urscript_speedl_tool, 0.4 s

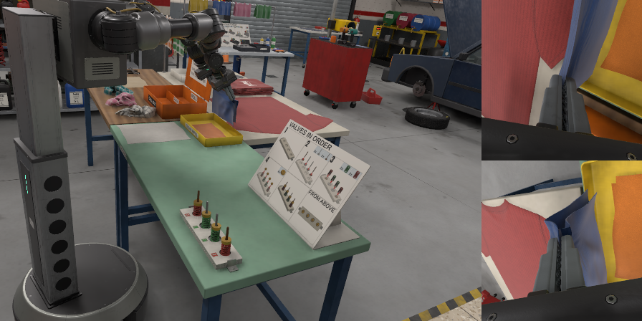R 10 479 1786, 47 85 25, -75 53 -40, 2. L -84 478 1962, 47 85 24, -75 53 -40, 3. Base. Camera 697, 4 41 91, 99 -11 0

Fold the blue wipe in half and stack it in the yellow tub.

speedl(in_tool([0.001, 0.000, -0.001, 0.00, 0.00, 0.00]), a=5) # right
rq_move(253) # right
speedl(in_tool([0.001, -0.001, 0.001, 0.01, -0.02, -0.01]), a=5) # left
rq_move(246) # left
set_base([0.000, 0.000, 0.000])
